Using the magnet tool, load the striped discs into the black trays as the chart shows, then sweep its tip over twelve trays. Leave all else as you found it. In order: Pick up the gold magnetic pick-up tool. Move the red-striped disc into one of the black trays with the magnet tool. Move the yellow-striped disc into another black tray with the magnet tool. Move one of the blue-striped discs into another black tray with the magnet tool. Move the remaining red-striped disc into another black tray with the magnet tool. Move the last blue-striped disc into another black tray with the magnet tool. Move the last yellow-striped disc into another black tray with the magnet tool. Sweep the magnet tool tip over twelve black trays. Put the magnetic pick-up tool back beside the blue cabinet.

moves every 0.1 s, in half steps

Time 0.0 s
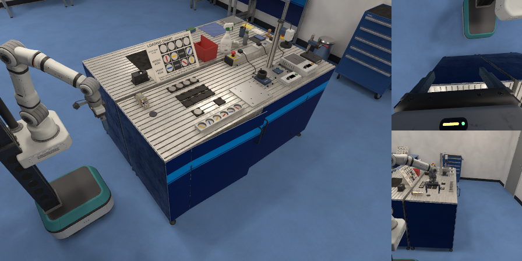C546 R383734492500600500437500578110e298648515

R500500500500500500485
R501502506498498500500
R502504516496494500500
R507510537492486501500
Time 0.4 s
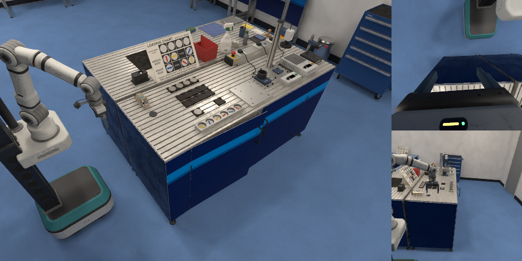C546 R384734494500600498435502576095e298648515

R510518559486480503500
R516526582482472502500
R521530600478464502500
R524530611474460504500
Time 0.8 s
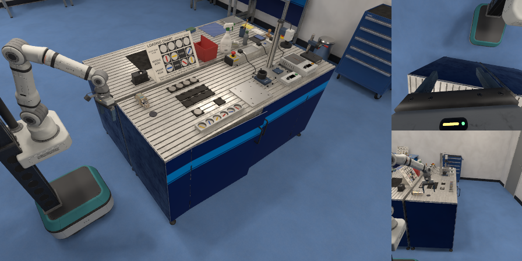C546 R388740512500599483420510559095e300648519

R525532615474460504500
R525532613474460504500
R523532613476460502500
R523532613476460502500
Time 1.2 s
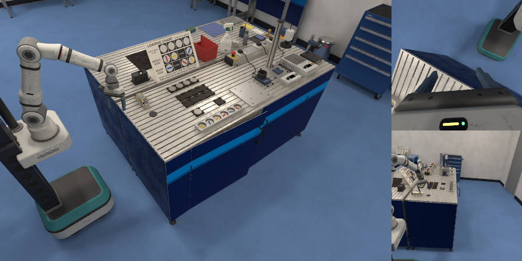C546 R393746535505593465406517530095e309651529

R525532615476460504500
R525532615474460504500
R527532615474460502500
R525532613474460502500
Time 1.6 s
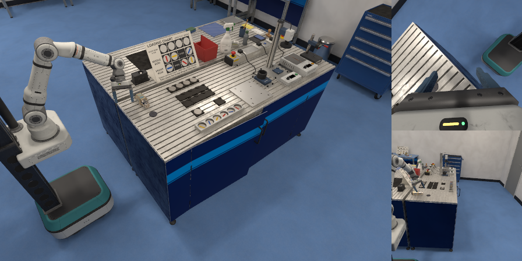C546 R398752556514586451402517503095e319658544

R527532613476460504500
R527530615476460504500
R527530617474460502500
R527530617474458502500
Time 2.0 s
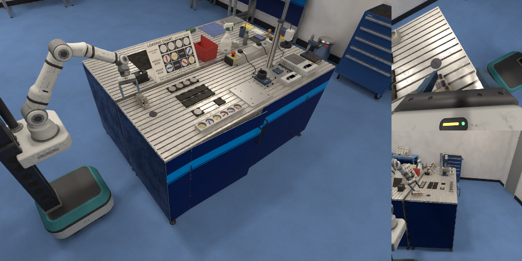C546 R405759584529575441406511468095e326669562

R529532615476458504500
R526528605478462502500
R521524592480468502500
R515516570484476500500
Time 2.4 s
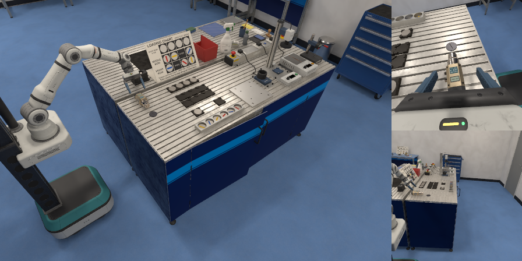C546 R410764603542567439416503446095e329682578

R512510543490484501500
R508506521496492500500
hold
R500500502
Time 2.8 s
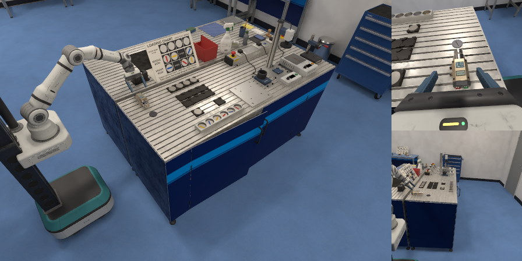C546 R412766609546564439420500440095e330687582

hold
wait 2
R503508494
R507522489500498500500
R512540479
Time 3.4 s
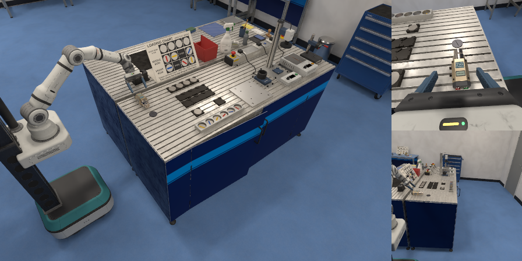C546 R412768608546564439420500440095e331687582

R515552473
R517560469500498500500
R517560469
R512544475
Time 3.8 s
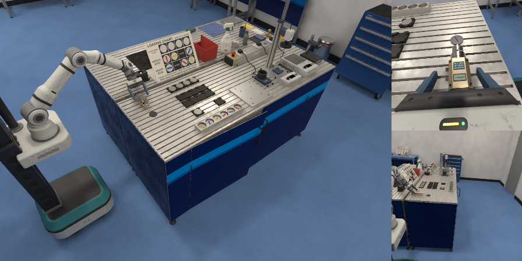C546 R416780602547564440421500439095e335691581

R508530483500500500460
R505514492500500500460
R502504498500500500460
R500498500500500500460
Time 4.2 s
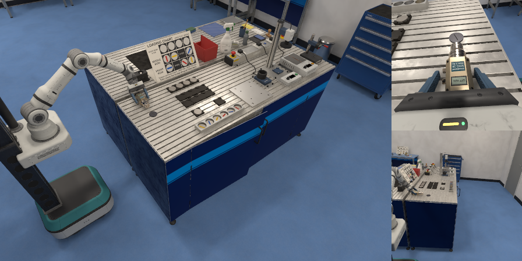C546 R417784600547564439421500439079e336692581

R498498500500500500460
R500500500500500500460
R500500500500500500490
R500500500500500500490
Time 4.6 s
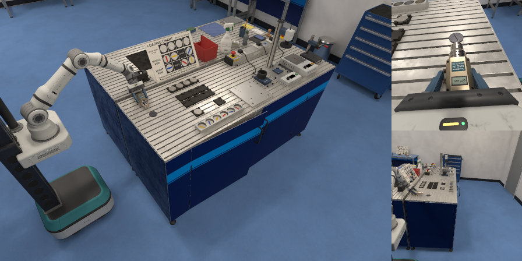C546 R417784600547564439421500439064e336692581

R500498500500500500490
R498488500
R496472498
R489438489504500502500
R476408476508500505500
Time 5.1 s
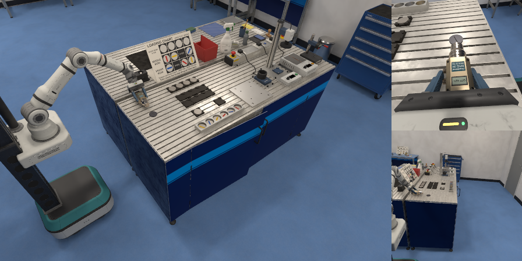C546 R416779599546566440421500439064e335688579

R460390458511498507500
R445394445515500511500
R432410431519500516500
R425426423520500518500
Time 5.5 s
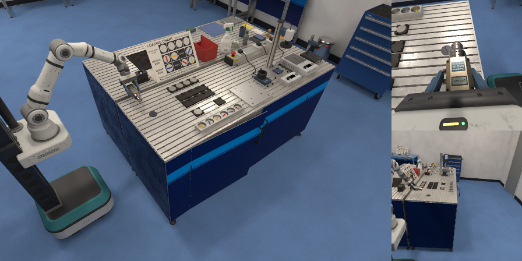C546 R406759589541576449422500438064e323668564

R421436418520500518500
R421438418520500518500
R423440420520500518500
R423440420522500518500
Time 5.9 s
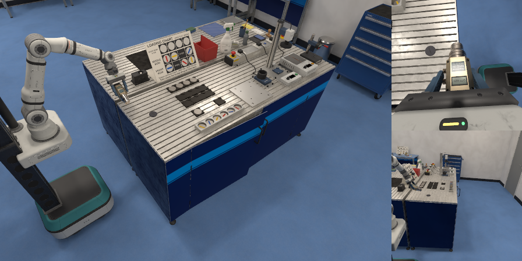C546 R390748572530587462422500438064e307653543

R421440420522500518500
R421440420520500518500
R421440420520500518500
R423438420522500520500
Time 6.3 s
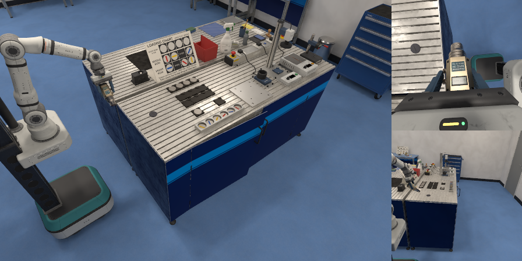C546 R373737556519596477422500437064e287646526

R423438418522500520500
R423438420520498518500
R423438422520498518500
R425438423520500518500
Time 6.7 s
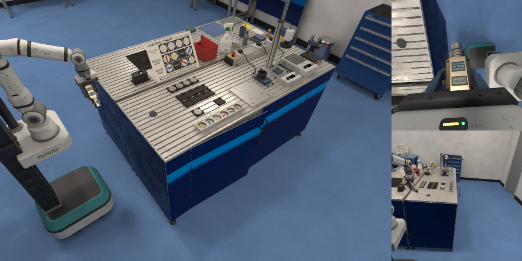C546 R357725539505600493422500437064e267646517

R434444431519500516500
R447454443515500513500
R464466460511500509500
R478478476505500507500
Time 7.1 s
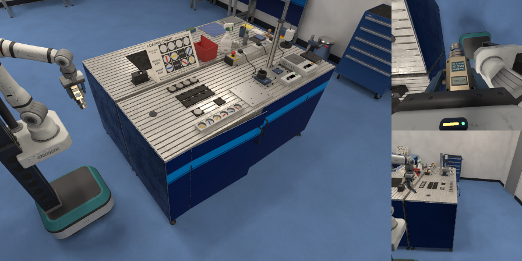C546 R345717527496600506422500437064e255648518

R491486489
hold
R500494500502500500500
R500494500
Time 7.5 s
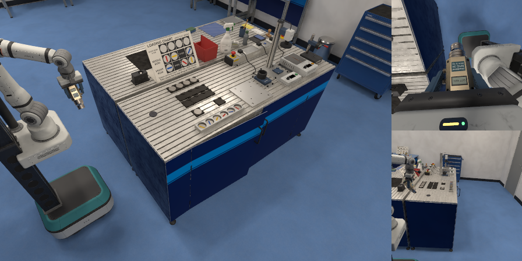C546 R344716526495600507422500437064e254648519

R500494498500500500500
hold
R500494500 B499500499
B495500492
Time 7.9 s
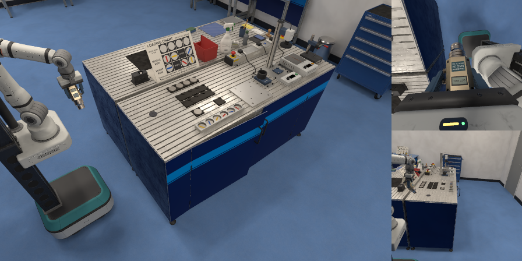C546 R344716526494600507422500437064e254648519

B487500478
B477501458
R496492496 B467501439
R498492496 B460502422
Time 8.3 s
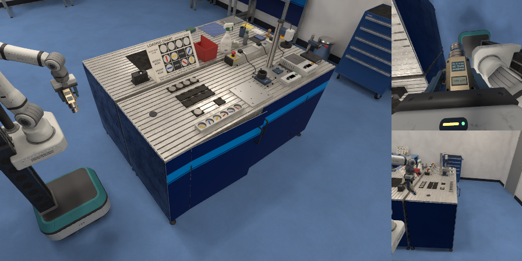C546 R337716517495600507419500442064e248648515

B456503408
B454503400
R498494498 B455504396
B458505399
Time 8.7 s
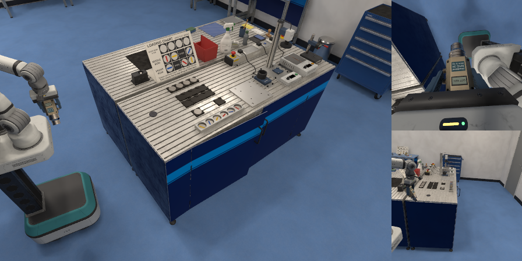C546 R322716492496600508409500458064e234648507

B464506410
B473507426
R504496500 B482508452
R504496504 B492511481
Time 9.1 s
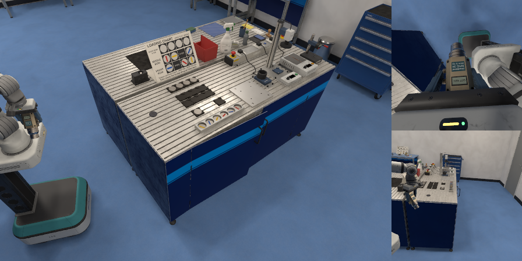C546 R309716470498600509403500476064e225648503

B501512493
B507512492
B511512485
B515512475
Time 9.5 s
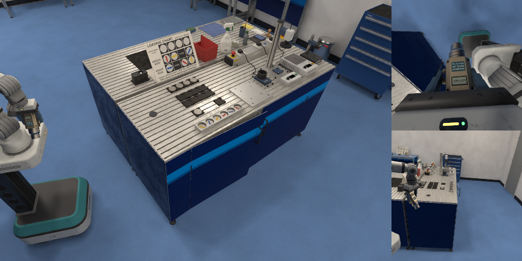C546 R311716472498600509403500476064e228648503

B519511464
R500494500 B523510451
B528509437
B532507426
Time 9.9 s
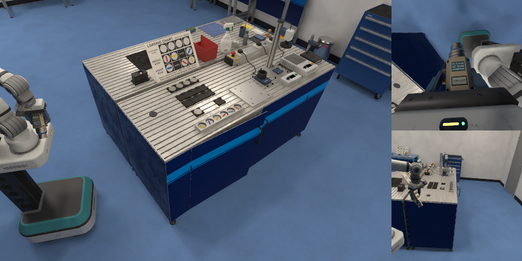C546 R319716472498600509402500478064e238648506

R500494498 B537506417
B540504408
B545503403
B548500397
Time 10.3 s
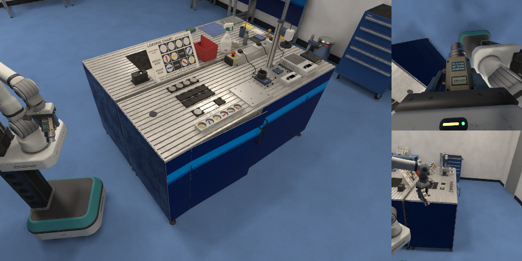C546 R335716465499600509400500490064e257648509

B551499392
B553497389
B557494390
R502494496 B559492389
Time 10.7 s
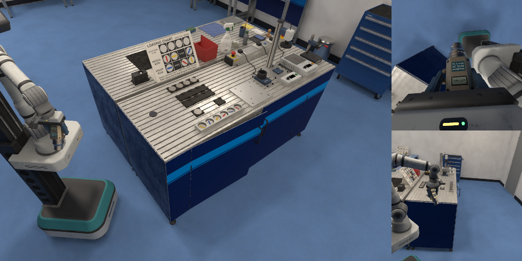C546 R350716452501600509400500508064e281648509

B560492390
B563489391
R500496496 B564487396
B562489401
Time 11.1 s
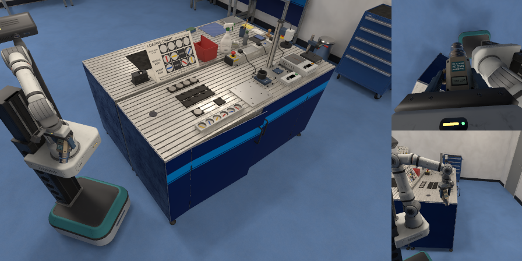C546 R363716436503600508404500527064e310648505

B562487408
B564483424
B560487435
R497492508 B557489440
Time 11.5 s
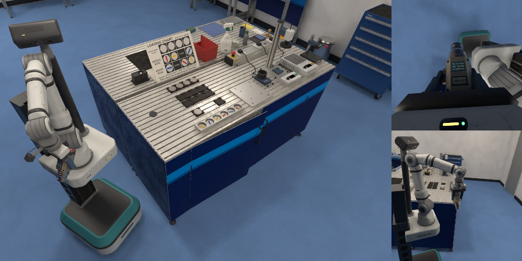C546 R373716410504600508415499553064e338648494

B556485450
B553485450
B548487450
B545485453
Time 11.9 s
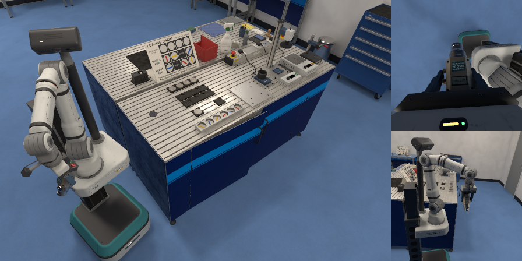C546 R381716393506600507425500566064e359648479

B542483458
B537484458
B533484462
R499492508 B530482470
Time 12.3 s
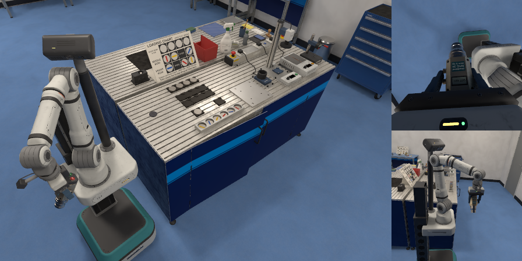C546 R385716378507600506434500575064e374648467

B525482474
R500494500 B520482479
B516481486
B512481494
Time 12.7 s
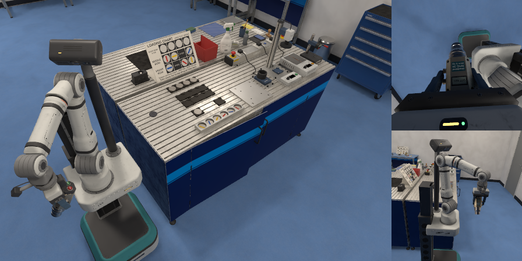C546 R385716370507600505439500580064e382648459

B507481500
hold
B501480506
B503480507
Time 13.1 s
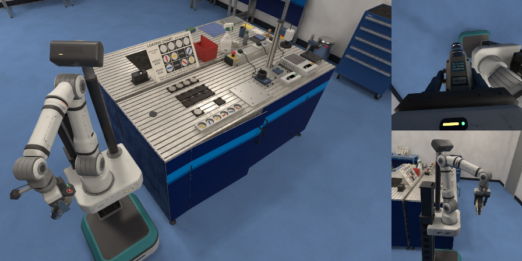C546 R386716368507600505440500580064e383648457

B507480510
B509481514
B511481519
B514481525
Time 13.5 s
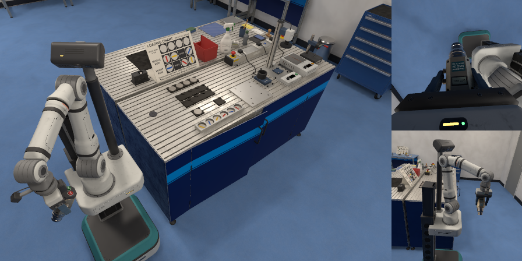C546 R388716365507600505440500580064e385648454

R502494500 B517481532
B520482539
B523483548
B525484555
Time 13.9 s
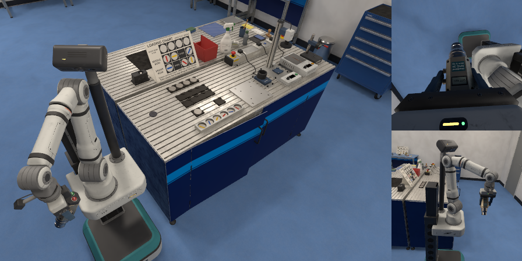C546 R394716359507600505439500579064e390648448

B527484560
B530485565
B532486568
R502494500 B534487571
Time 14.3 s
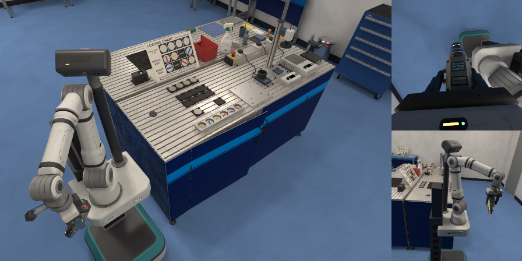C546 R405716352507600506435500576064e396648440

B536488574
B539490578
B541491581
B542492583
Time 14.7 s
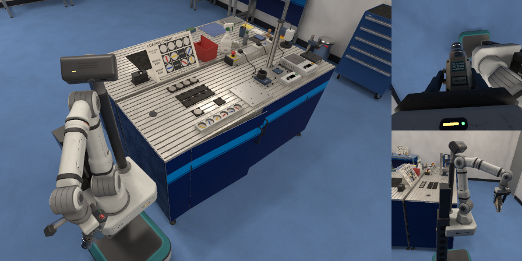C546 R425716341506600506428500569064e406648429

R498494500500498500500 B544494586
B546496589
R504494500 B547498591
B549500594
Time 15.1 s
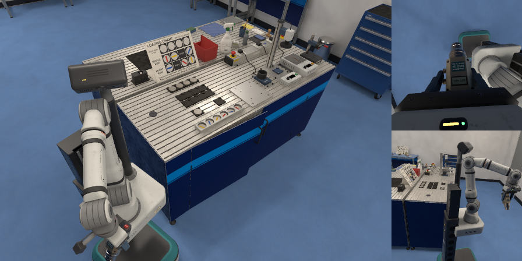C546 R447716332505600507420500560064e419648417

B551502594
B552504594
B553504590
B556507589
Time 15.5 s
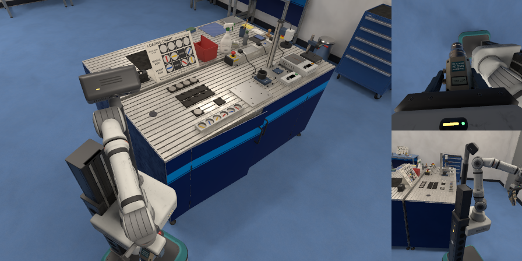C546 R476716327504600508411500546064e435648406

B558508586
B558507583
B560510583
B563512578
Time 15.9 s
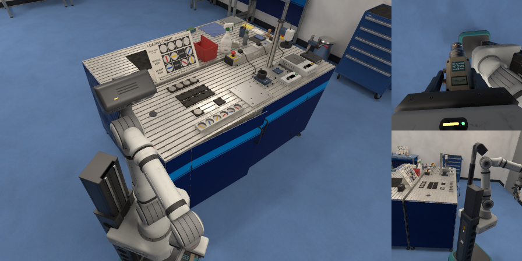C546 R509716327503600509404501529064e455648398

B561509569
B562509569
B566513563
B565510555
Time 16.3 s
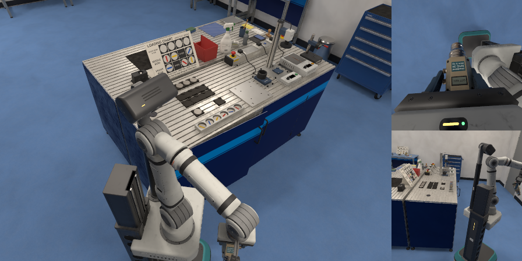C546 R546716334501600509401501510064e478648393

B563506551
R485492489 B565509552
B565510552
B564507551
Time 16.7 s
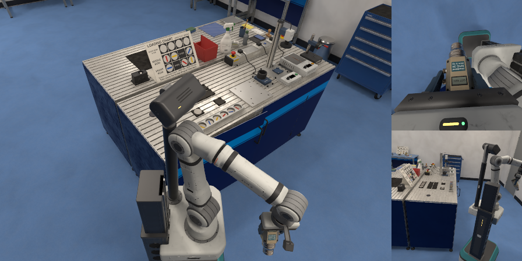C546 R580716346499600508400500494064e503648391

B564508553
B566510553
B564509556
B563508557
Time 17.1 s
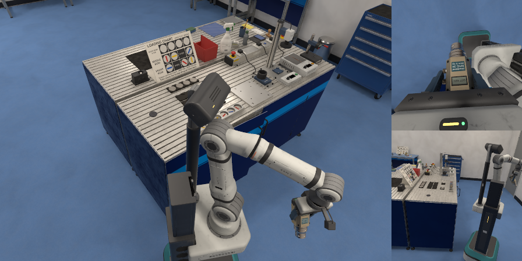C546 R611716360498600508402500478064e527648393

B565511555
B564511555
B559507552
B559509551
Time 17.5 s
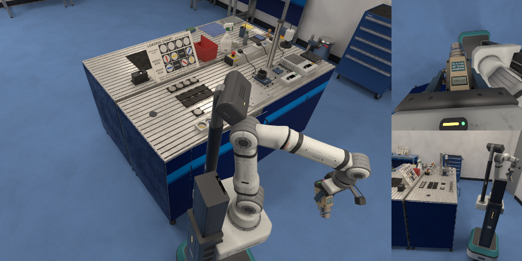C546 R636716378497600508407500464064e551648399

B560512548
B558509549
B556509550
B557511547
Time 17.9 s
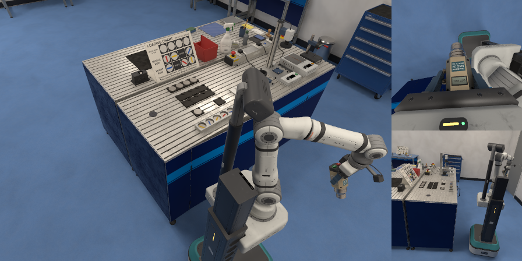C546 R662716401496600508414500448064e572648409

B554511547
B551509547
B551512545
B550513542
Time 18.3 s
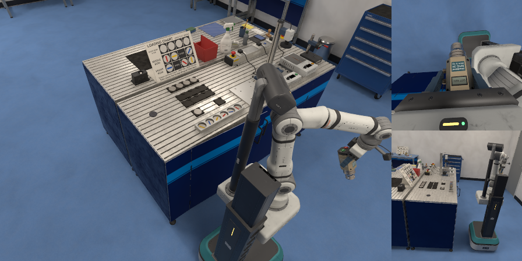C546 R680716426495600507422501437064e590648421

B548511541
B547512540
B546513537
B543512537
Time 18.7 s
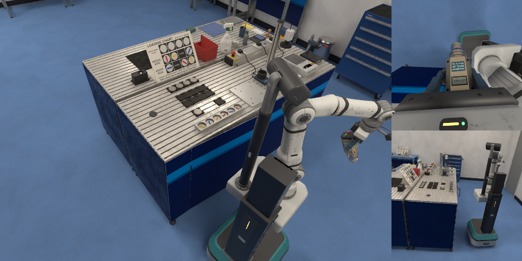C546 R693716450494600506431500428064e605648432

B542512536
B541513532
B540513530
B537512528
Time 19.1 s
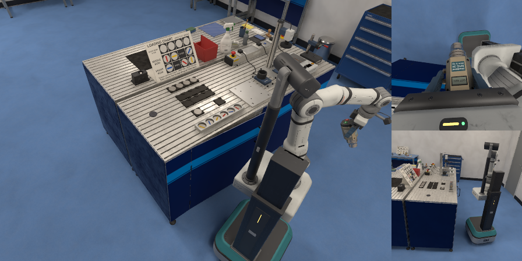C546 R701716471493600505439500421064e615648443

B535513525
R498494500500502500500 B533513523
B531513521
B530513519
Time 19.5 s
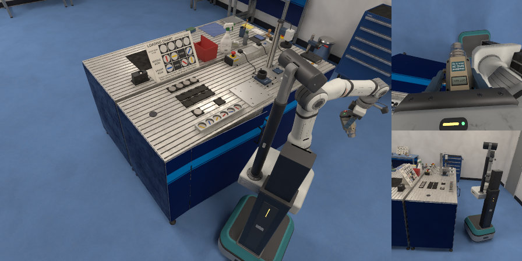C546 R706716487493600505445500416064e623648453

B527513516
R500494500 B525513512
B522513508
B520513505
